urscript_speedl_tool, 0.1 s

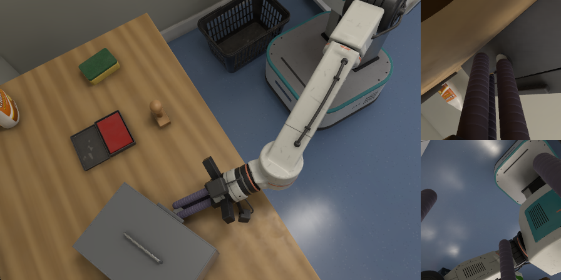R 42 573 827, 0 100 0, -48 0 88, 116. L -147 787 176, -89 35 -28, 13 -41 -90, 12. Camera 814, -9 91 40, 99 10 0

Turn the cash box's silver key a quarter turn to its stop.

speedl(in_tool([0.000, 0.000, 0.000, 0.00, 0.00, 0.00]), a=5) # right
rq_move(0) # right
speedl(in_tool([-0.003, 0.005, 0.004, -0.05, 0.01, -0.04]), a=5) # left
rq_move(195) # left
